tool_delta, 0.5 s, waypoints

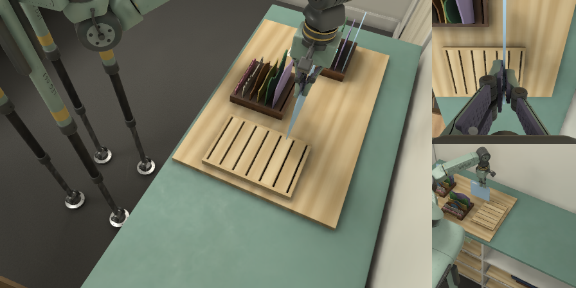R 197 577 553, 1 100 0, 90 -1 -44, 2. Base. Camera 794, 0 82 57, 100 0 0

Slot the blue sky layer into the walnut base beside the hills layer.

R597455504501500500498
